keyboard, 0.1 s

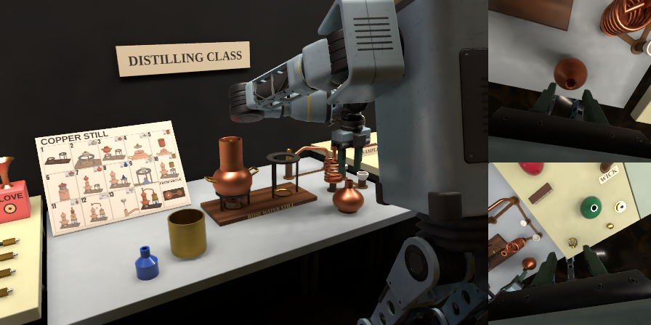R 610 131 1299, 0 100 -1, 99 0 13, 50. L 308 376 1052, 0 100 -1, 89 0 46, 50. Base. Camera 1257, -1 31 95, 100 4 0

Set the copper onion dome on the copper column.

L> d1 f2
